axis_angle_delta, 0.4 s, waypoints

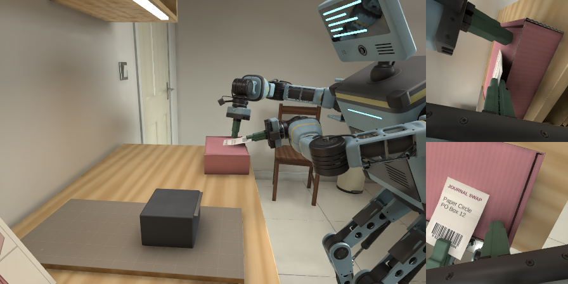R 568 -247 937, 16 16 -97, 39 -91 -8, 0. L 523 -168 946, 97 -10 -24, -24 1 -97, 0. Base. Camera 789 809 1228, -12 -95 -29, -99 12 1

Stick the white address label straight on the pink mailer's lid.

right position: 0.0 0.0 0.0
left position: 0.2 0.0 0.9; gripper: 0.0
base: 0.0 0.0 0.0
